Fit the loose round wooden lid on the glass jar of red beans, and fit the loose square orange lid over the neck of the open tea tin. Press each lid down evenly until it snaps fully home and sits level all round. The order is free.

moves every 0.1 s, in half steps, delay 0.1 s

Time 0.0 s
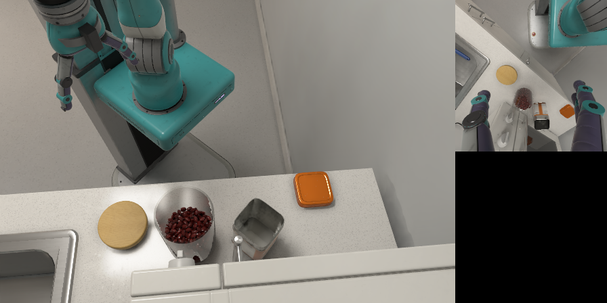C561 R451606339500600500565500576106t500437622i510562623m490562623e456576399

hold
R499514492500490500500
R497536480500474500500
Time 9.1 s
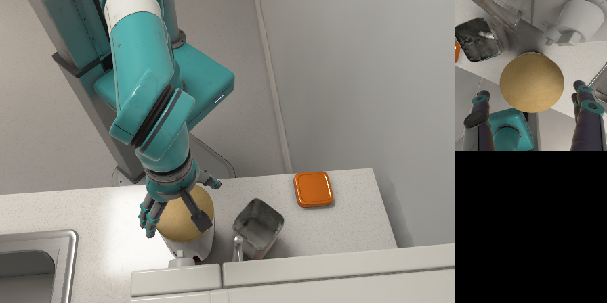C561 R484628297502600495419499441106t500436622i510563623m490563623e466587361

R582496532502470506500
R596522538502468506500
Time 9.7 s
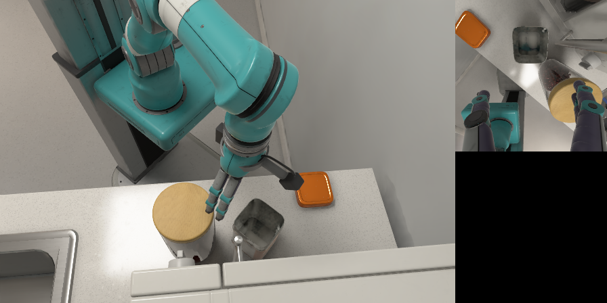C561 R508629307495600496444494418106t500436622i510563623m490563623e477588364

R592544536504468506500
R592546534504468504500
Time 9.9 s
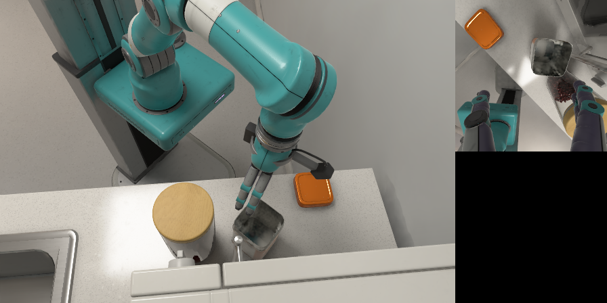C561 R518634312493600497454494411106t500436622i510563623m490563623e482590364

R590548536504468504500
R586552536504470504500
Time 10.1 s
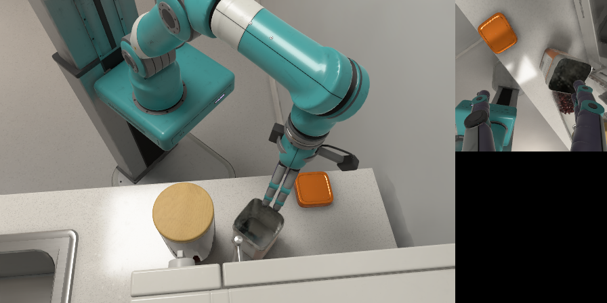C561 R528639315491600497465494406106t500436622i510563623m490563623e488593364

R582558533506470504500
R568564527506472504500
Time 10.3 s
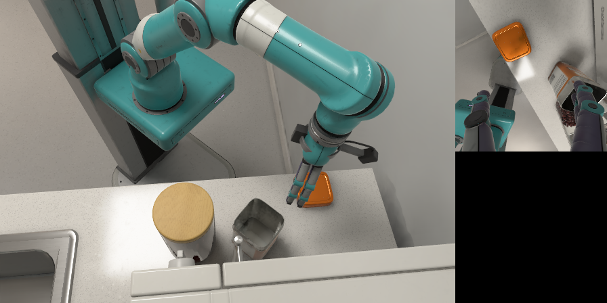C561 R537645320489599497477494403106t500436622i510563623m490563623e495597364

R551566519504474504500
R529560510504480502500
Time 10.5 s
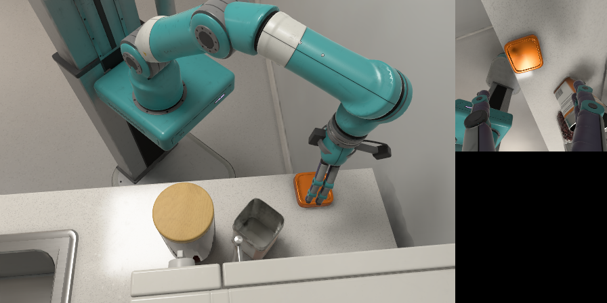C561 R545652323487599498487496401106t500436622i510563623m490563623e501602364

R512548505504484500500
R502528500
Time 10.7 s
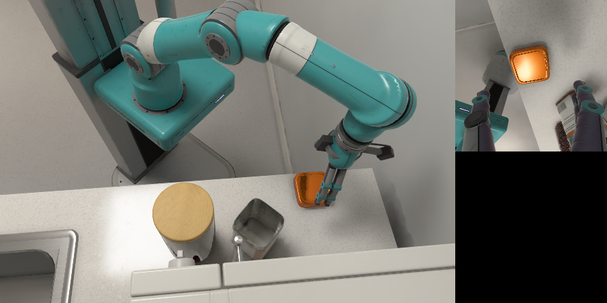C561 R549658324485599498496497400106t500436622i510563623m490563623e504605364

R500508500
hold
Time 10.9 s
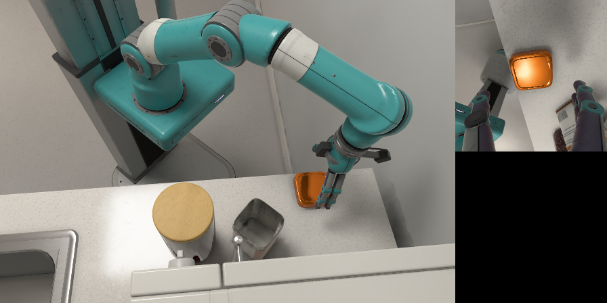C561 R549662324485599499499498400106t500436622i510563623m490563623e504606364

hold
R500524498500494502500t500505500i500496500m500496500
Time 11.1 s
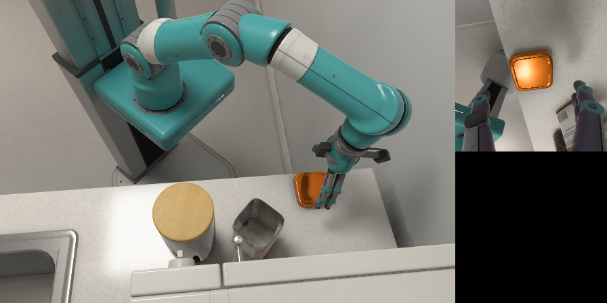C561 R549662325486599499499498400106t500436622i510563623m490563623e504606364

R500546496502486502500t500510500i500491500m500491500
R502552496502488502500t500508503i500494502m500494502
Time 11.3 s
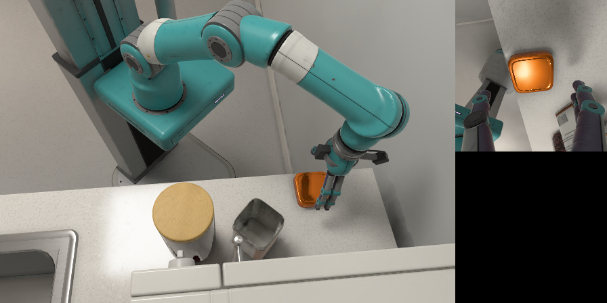C561 R549666324485599498503499400106t500439623i510560624m490560624e504606364

R500548498500492502500t500500499i500499499m500499499
R500540500t500501499i500497499m500497499
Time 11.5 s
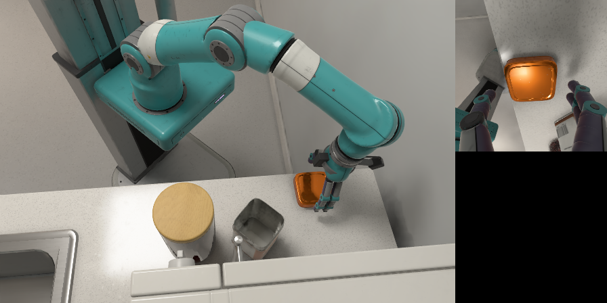C561 R549671324484599498507499400097t500444624i510556624m490556624e505607363

R500530500500498500500t500500498i500498499m500498499
R500516500t500503499i500497499m500497499
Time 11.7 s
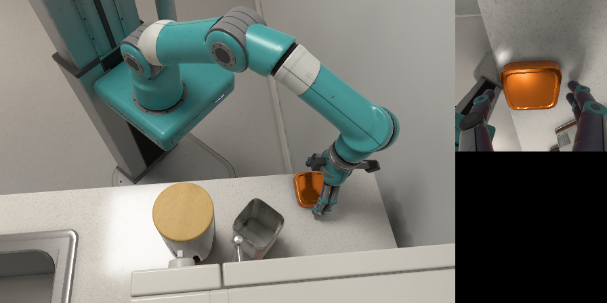C561 R549675324483599498508499400096t500444623i510554624m490554624e506608363

R500506498t500504501i500497501m500497501
Rt500516503i500487502m500487502
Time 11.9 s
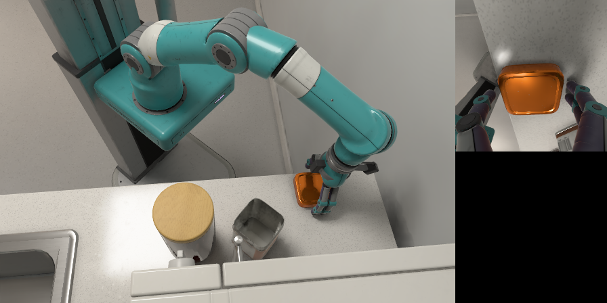C561 R549677324484599498508499400093t500445622i510553623m490553623e506609363

R500500500t500503501i500497501m500497501
Rt500499499i500500499m500500499
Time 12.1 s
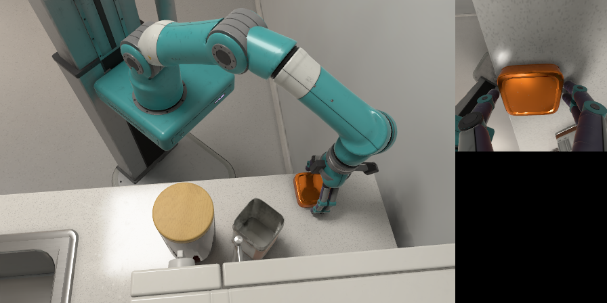C561 R549677324484599498508499400081t500452624i510548624m490547625e506609363

Rt500493498i500499499m500505499
Rt500495498i500499499m500504499
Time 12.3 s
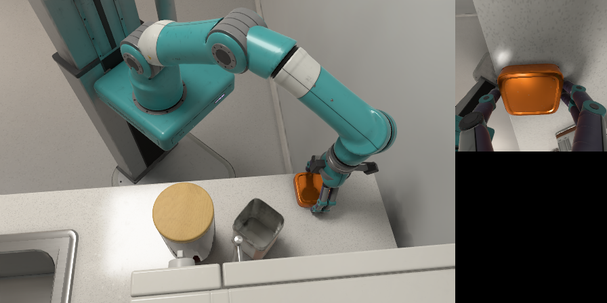C561 R549677324484599498508499400084t500450624i510549624m490549624e506609363

Ri500497499
Ri500497499
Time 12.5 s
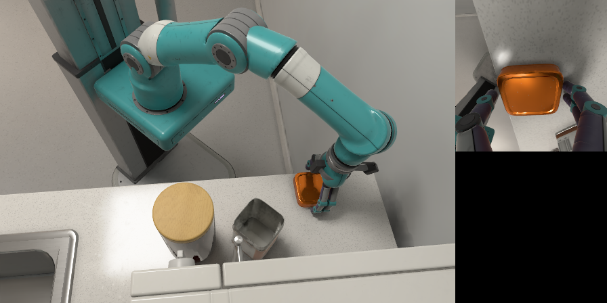C561 R549677324484599498508499400088t500446622i510547624m490551624e506609363

Ri500496500
Ri500495500
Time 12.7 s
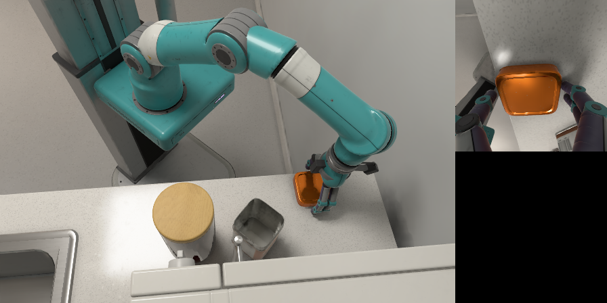C561 R549677324484599498508499400088t500446622i510545623m490552624e506609363

Ri500494500
Ri500495500
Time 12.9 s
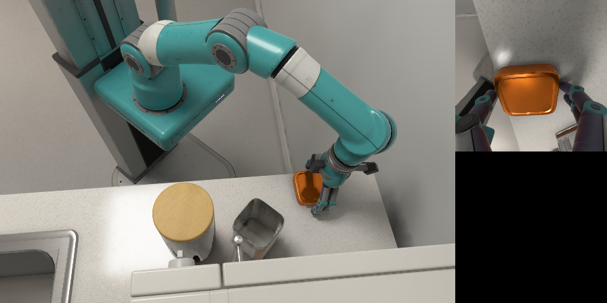C561 R549677324484599498508499400087t500446622i510543623m490552624e506609363

Ri500495500
Ri500495500
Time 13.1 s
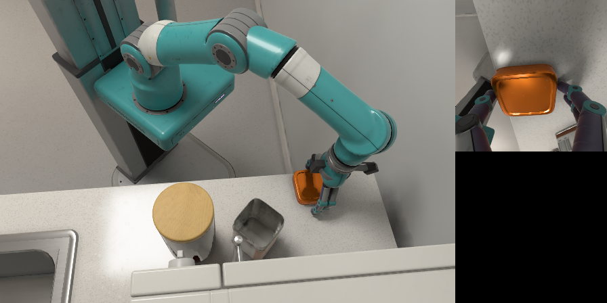C561 R549677324484599498508499400086t500445622i510540623m490552624e506609363

Rt500510501m500496500
Rt500524501i500487499m500486501
Rt500536498i500478497m500476501
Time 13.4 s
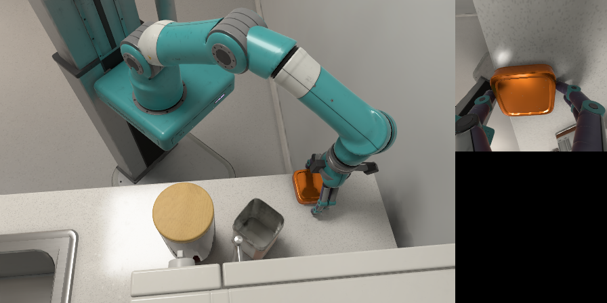C561 R549677324484599498508499400085t500446622i510539623m490551624e506609363

R500496500t500535497i500471495m500476500
R500478500500496498500t500534496i500465494m500478499
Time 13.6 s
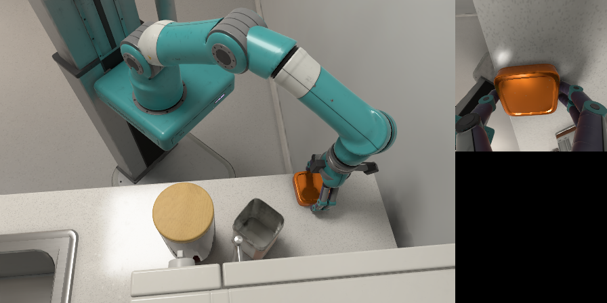C561 R549677324484599498508499400076t500452623i510542623m490543624e506609363

R500456500500492498500i500465493
R498434500500484500500
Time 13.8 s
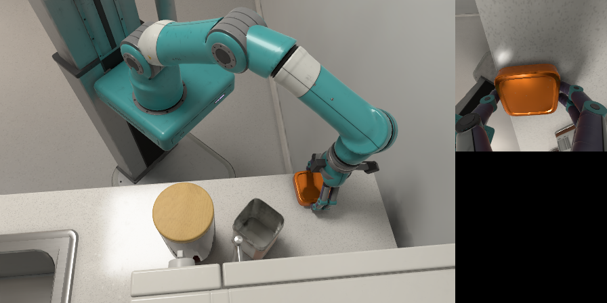C561 R549675324484599498509499400075t500452622i510541623m490543624e505608363

R500418500500474500500
R496408498500468500500
